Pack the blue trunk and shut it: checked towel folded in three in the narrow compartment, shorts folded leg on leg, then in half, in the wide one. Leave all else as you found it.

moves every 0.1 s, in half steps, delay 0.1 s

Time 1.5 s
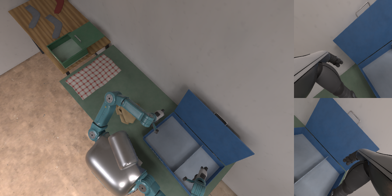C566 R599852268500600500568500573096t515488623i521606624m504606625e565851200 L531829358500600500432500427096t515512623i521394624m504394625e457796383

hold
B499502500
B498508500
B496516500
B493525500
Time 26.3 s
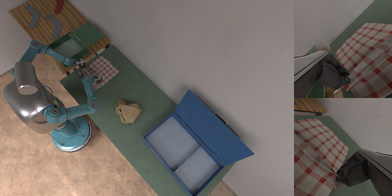C566 R397940490500600500571500571000t514536625i521551626m505552626e399887401 L353940533500600500429500429000t515464624i522451625m507451625e271859528

R519530518 L518530520
R518532517 L517532519
R518530517 L518530517
R515528514 L515528514
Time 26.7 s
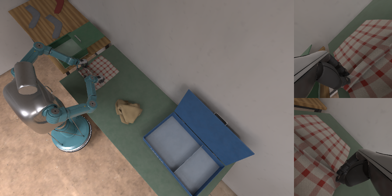C566 R401946494500600500571500571000t514536625i521551626m505552626e396888404 L357946537500600500429500429000t515464624i522451625m507451625e276863527

R511522509 L510522511
R508516507 L508516507
hold
R502502501 L502502501
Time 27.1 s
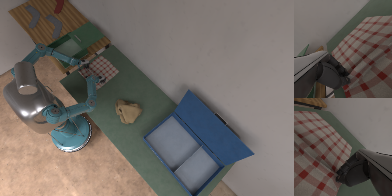C566 R403950495500600500571500571000t514536625i521551626m505552626e394889406 L359950539500600500429500429000t515464624i522451625m507451625e278865525

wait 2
Rt504530486i498481491m499492495 Lt503473488i497517492m498508495
Rt502511495i500499498m499505499 Lt501491496i499499499m497495499
Rt501487500i500519501m499515500 Lt500512500i500479502m498478501
Rt501478500i500524500m500520500 Lt500520500i500474501m498472501
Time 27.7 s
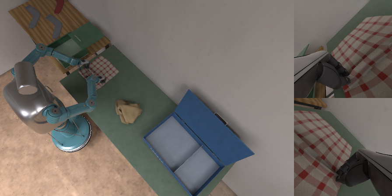C566 R403950495500600500571500571001t514537624i521552626m504555625e394889406 L359950539500600500429500429000t515463624i522449625m506448625e278865525

Rt501475500i499523499m500517500 Lt500524501i499476500m499477500
Rt500486500i500514499m500514500 Lt500514500i499486498
Rt500496499i500506499m500507500 Lt500505500i500494499
Lm500499500
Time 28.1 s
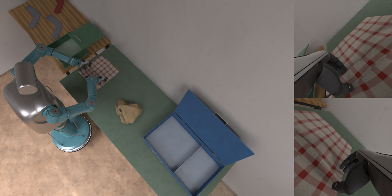C566 R403950495500600500571500571045t515515624i521577625m504576625e394889406 L359950539500600500429500429045t515484624i521424625m504423625e278865525

Rt500501500
hold
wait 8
R502496501 L502496501
R504488505e507488504 L504488505
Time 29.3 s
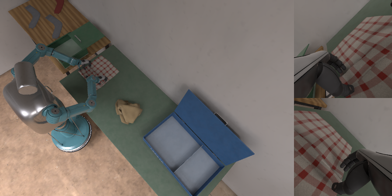C566 R403950495500600500571500571046t515516624i521578625m504577625e395889406 L359950539500600500429500429047t515484624i521422625m504422625e278865525

R507480509 L507480509
R510472511 L509472512
R512466512 L510466511e507474504
R510464511 L510464511
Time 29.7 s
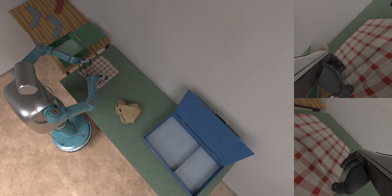C566 R405944497500600500571500571046t515516624i521578625m504577625e396885407 L361944541500600500429500429047t515484624i521422625m504422625e279861526

R508464510 L511464509
R508464510 L508464510
R507466509 L507464509
R505466508 L505466508
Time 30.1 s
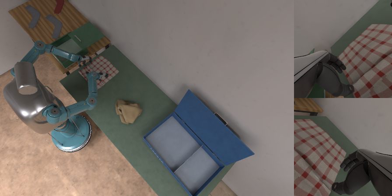C566 R407936499500600500571500571046t515516624i521578625m504577625e397882409 L363936543500600500429500429047t515484624i521422625m504422625e279857527

R504470505 L506472506
R504478505 L505478503
R503488502 L502486501
hold
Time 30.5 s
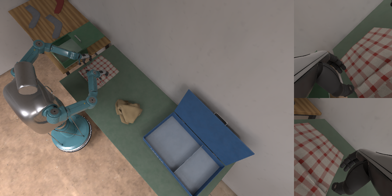C566 R408931500500600500571500571046t515516624i521578625m504577625e398880409 L364931544500600500429500429047t515484624i521422625m504422625e279855527

hold
hold
R492504493498500503500 L493504491496500502500
R480508486494500506500 L486508480494500506500
R469512477490500508500 L480512472492500509500
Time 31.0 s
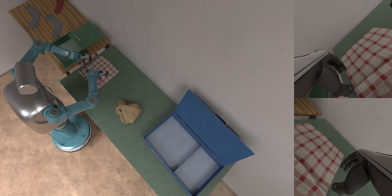C566 R406932499498600498571503571046t515516624i521578625m504577625e398881409 L362932542498600498429497429047t515484624i521422625m504422625e278855527

R464518474488500512500 L474518466488500512500e495496501
R464526474488500512500e500508496 L472526465488500512500e497498501
R466532475489500510500e498510496 L477532465489500510500
R473540479491500507500e493514496 L481540473490500508500
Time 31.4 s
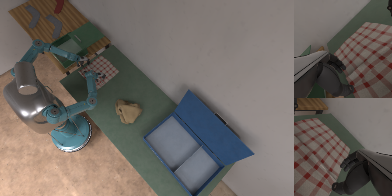C566 R398937493490599490570514570046t515516624i521578625m504577625e398883408 L357937534490599490430487430047t515484624i521422625m504422625e278855528

R479546485494500506500 L486546480494500506500
R488548493 L492548490
R495546497499500502500 L496546495
R498536499 L499538497
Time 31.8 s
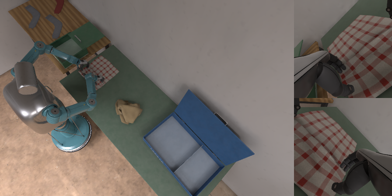C566 R395947491488598488570518569046t515516624i521578625m504577625e395887407 L354947531488599488430483430047t515484624i521422625m504422625e279860526

R500526500 L500526500
R500512500 L500512500
R500504500 L500504500
hold
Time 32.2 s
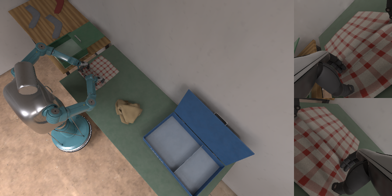C566 R395951491488598488570517570046t515516624i521578625m504577625e394888407 L354950531488599488430483430047t515484624i521422625m504422625e279862526

hold
R500502500 L500502500
R500506500 L500506500
hold
hold
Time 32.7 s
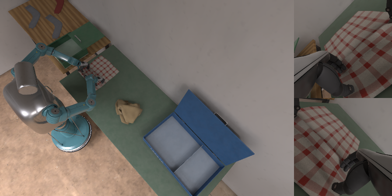C566 R395951491488598488570517569046t515516624i521578625m504577625e394888407 L354951531488599488430483430047t515484624i521422625m504422625e280863526

Ri500500501
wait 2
R503500502 L502500504
R506502506 L505502508
R510500511 L510502511
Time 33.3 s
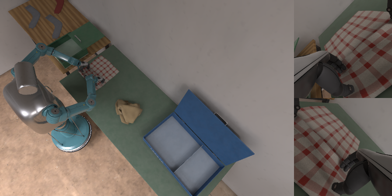C566 R395951491488598488570517569046t515516624i521577626m504577625e394888408 L355951532488599488430483430047t515484624i521422625m504422625e280863526

R512500514 L512502512
R512500514i500500499 L513500513
R512500514 L512500514
R513500513 L512500514i499500500
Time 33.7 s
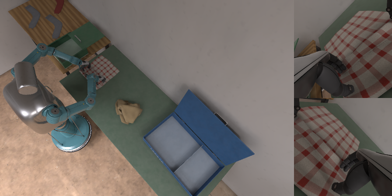C566 R398951494487598488570518569045t515516624i521577625m504577625e392887411 L357951535488599488430483430046t515484624i521423625m504423625e282863525

R513500510 L512500512
R509500508 L509500508
R506500506i500500501 L506500506
R502502504m500501501 Li500499500
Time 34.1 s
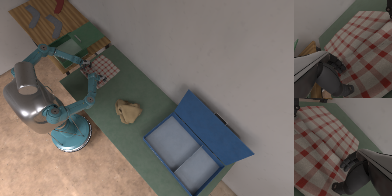C566 R400951496488598488570518570046t515516624i521577625m504577625e391886412 L359951537488599488430483430046t515484624i521423625m504423625e284864524

hold
R500500500 L500502500
hold
Rt500503500i500496500m500497500 Lt500497500i501502500m500503500
R502502501503500499500t500508500i500494500m500494500 L501500503501500498500t500491500i501508500m500508500
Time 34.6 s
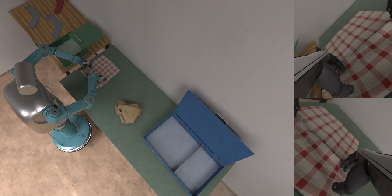C566 R400951496488598488570517570045t515517624i521576626m504577626e391886412 L359951537488599488430483430045t515484624i521423625m504423625e284864524

R502504501505500496500t500505500i500494500 L501502503505500496500t500497500i500502500m500501500e499496502
R502504501507500492500t500504500i500494500m500494500 L501504503507500492500t501487498i500508499m500504499
R503504502509500489500t500504500i500495500m500495500 L502502504510500492500t500498500i500503500m500503500
R504504505511500490500 L502504504511500490500t500497500i500504500
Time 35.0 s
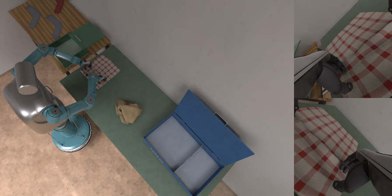C566 R401952497493599493570510570031t516522624i521569626m504569626e392887411 L360952538492599493430490430029t516474624i521431625m504428625e283864524

R504504505511500490500t500504500 L504504505511500490500t499500501i500502501m500504501
R503504502511500490500t500504499i500495499m500498499 L502504504511500490500t500494499i500504500m500501500
R500504500511500490500t499501500i500500499m500501500 L500504500511500490500t501482495i499511497m500505498
R498504499511500490500i500501500m500501500 L498504499509500489500t500501500i500500499m500501500
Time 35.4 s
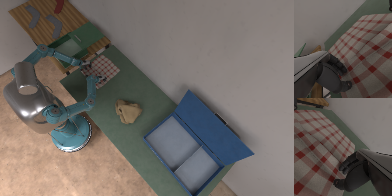C566 R402953497500600500571500571023t516527624i521565625m504566625e392890408 L361953538500600501429501429020t515469623i521435625m504432625e281867525

R498502499510500492500e503504490 L498504499508500491500t500505501i500497500
R498502499506500494500 L498502499507500492500
R501504498505500496500 L499502497505500496500
Lt500503501i500499501
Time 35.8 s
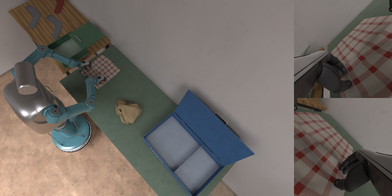C566 R401953498505600506571492570026t515526624i521567626m504567625e393890406 L361953538506600506429508430023t515471624i521433625m504433625e278869524

R500504500 L500502500501500498500
R500504500 Lt500504501
Rt501500500
Rt501497500i500503500m500503500 L500504500t500507501i500498500m500497500
Rt501490500i500508500m500509500 L503504502499500502500t500513500i500492500m500492500
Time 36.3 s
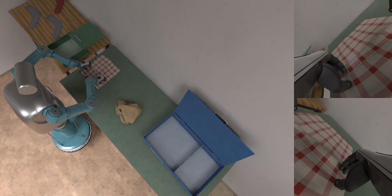C566 R401953498505600506571492570026t515526624i521567626m504567625e393891406 L361953538507600506430509430025t515472624i521432626m504433625e278869524

R502504501497500501500t501482500i500514500m500514500 L504504505498500503500t500521500i500487500m500487500
R501504503t501475499i500517499m500517500 L504504505t501528499i500483500m500483500
R501504503t501469498i500518500m500521500 L503504502t501532497i500482500m500482500
R502506501499500502500t501467496i500518500m500519500 L502506501499500502500t501533495i500482500m500482500
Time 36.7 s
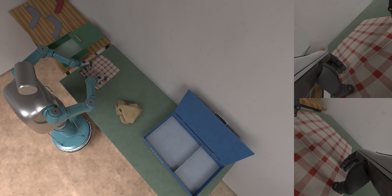C566 R402953498505600505571493570058t516510624i521583625m504583625e392890407 L362952539505600505430507429060t515492624i521417626m504418625e279868524

R503506502t501470494i500518500m500518500 L502506501t501531492i500484500m500482500
R503504502499500502500t501476492i500513499m500513500 L502504504499500502500t501524491i500489499m500485500
Rt500486493i500508499 Lt501514493i500492498
R501498503t499500499 L503498502t499494503
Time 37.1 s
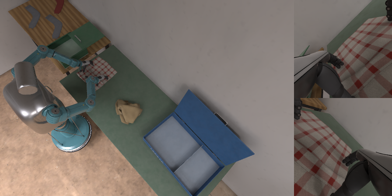C566 R402953498504600504571494570096t517475618i521604625m504604625e392890407 L362953540504600504429506429096t516527617i521398625m504396626e280868524

R502498504t498512506 L503498502t499485507
R502500504499500502500t499515507 L502500504497500501500t499484508
R502500504t499511505 L502500504i500499500
R503500502t500506503 L503500502t500495502
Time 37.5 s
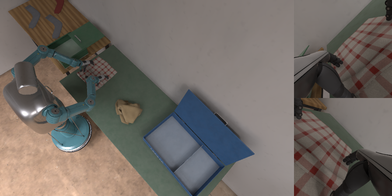C566 R403953499503600504571495570096t515484621i521606624m504606625e392890408 L363953540504600503429505429096t516516622i521395624m504394626e281868524

R503500502498500499500 Lt500496501
R503502502t500503501 L503502502
R502502504 L502502504t500497501
Rt500503501
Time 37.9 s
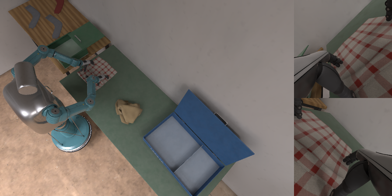C566 R403953499503600503571496571096t515486622i521606624m504606625e391889409 L363953540504600503429505429096t515513623i521394624m504394626e281868524

R503502502 L502502504499500502500
R503502502499500502500 Lt500497501
R503502502t500503501 L503502502
R502502504 L503502502
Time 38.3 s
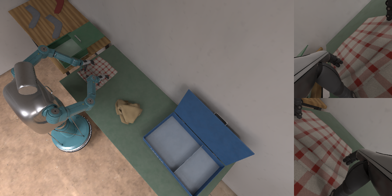C566 R404953500502600502571497571096t515488623i521606624m504606625e391889410 L364953541503600502429503429096t515512623i521394624m504394626e282868523

R502500504
R503502502 L502502504
R503502502 L502502504
L502502504t500498500
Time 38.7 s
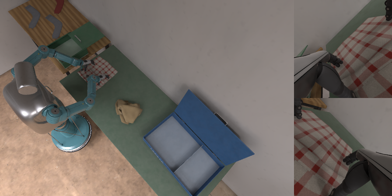C566 R404953500502600502571497571096t515489623i521606624m504606625e391889410 L364953541502600502429503429096t515512623i521394624m504394626e283868523

R502502504t500501500 L502502504500500500500
R502502504500500500500 L503502502
L503502502
R502502501 Lt500499501
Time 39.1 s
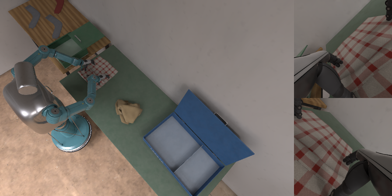C566 R405953501502600502571497571096t515488623i521606624m504606625e391888411 L365953542502600502429503429096t515512623i521394624m504394626e283868523

hold
hold
hold
Rt501501500
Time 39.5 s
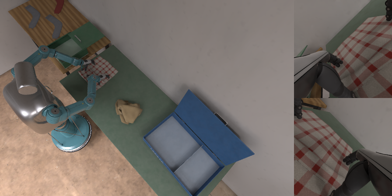C566 R405953501502600502571497571096t515488623i521606624m504606625e391888411 L365953542502600502429503429096t515511623i521394624m504394626e283868523

Lt501500500
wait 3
Rt500502501
hold
Rt500503501 Lt500501500
hold
Rt501503500
hold
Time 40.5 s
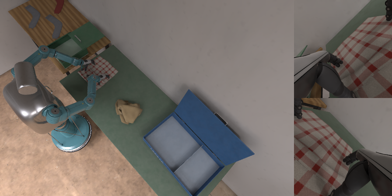C566 R405953501502600502571497571096t516490623i521606624m504606625e391888411 L365953542502600502429503429096t515512623i521394624m504394626e283868523

hold
Rt500502500
Rt500502500
hold
Rt500502501 Lt501500500
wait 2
Rt500502500
Rt500501500
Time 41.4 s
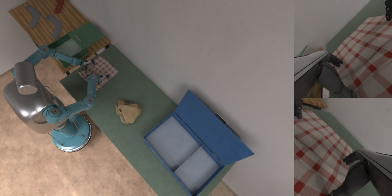C566 R405953501502600502571497571096t516492623i521606624m504606625e391888411 L365953542502600502429503429096t515513623i521394624m504394626e283868523

hold
Rt500501500
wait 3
Lt501499500
hold
hold
